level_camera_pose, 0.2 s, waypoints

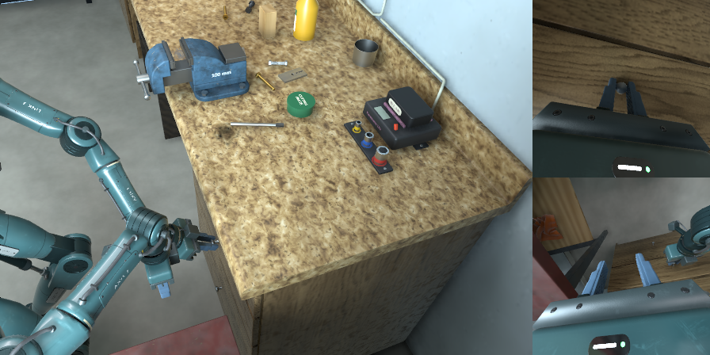R -187 902 477, 0 100 0, -35 0 94, 51. L -107 1114 714, 73 62 28, -36 -1 93, 20. Base. Camera 1180, 3 75 66, 100 -5 0
R453726369500600500465500594051 L473779429573562528464499593020 B500500500

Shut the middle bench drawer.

L473779429573562528464500593000
